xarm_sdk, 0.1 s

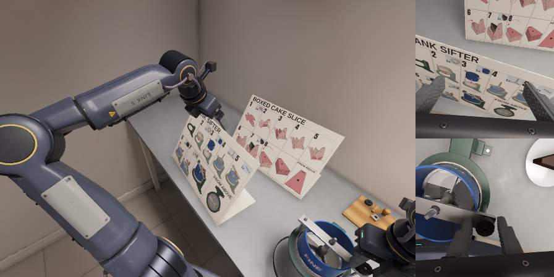R 342 -169 227, 0 0 -100, 6 -100 0, 34. L 460 329 358, 49 -9 -87, -17 -98 0, 110. Base. Head 35 42. Camera 40 49 722, 61 43 -67, 57 -82 0
right.set_servo_cartesian([341.6, -169.3, 227.0, 179.9, 0.3, 3.6])
right.set_gripper_position(265)
left.set_servo_cartesian([460.3, 328.7, 357.5, -179.9, -30.0, -10.1])
left.set_gripper_position(850)
base.move(0.0, 0.0, 0.0)
head.move(35.1, 41.9)

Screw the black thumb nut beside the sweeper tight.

right.set_servo_cartesian([341.2, -168.7, 227.5, 180.1, -0.1, 29.4])
left.set_servo_cartesian([460.2, 328.9, 357.6, -179.9, -30.0, -10.1])
base.move(0.1, 0.0, 0.0)
